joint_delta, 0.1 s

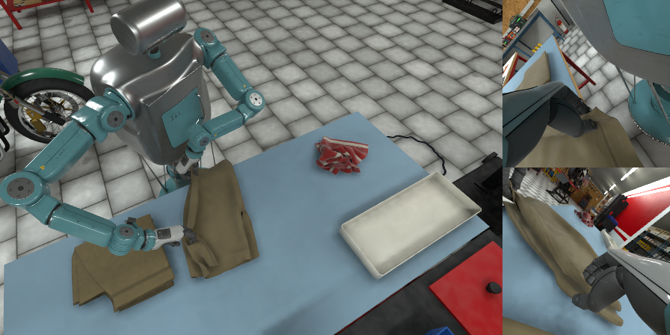R joints 14 87 -36 106 135 -28 -76, 415 -358 34, 14 18 -97, 60 77 23, 33, tips 15 22 124, 21 71 125, 4 70 125. L joints 65 -2 -88 105 62 -76 -10, 250 -124 29, 8 19 -98, 38 90 21, 0, tips 15 -34 125, 22 -48 125, 5 -48 124. Torso joints 272. Base. Camera 830 -514 956, -35 48 -81, 83 56 -2

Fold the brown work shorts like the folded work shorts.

R506500497505476498523499t500500500i500499500m500501500 Lt504469487i497519490m500506496 B500500500
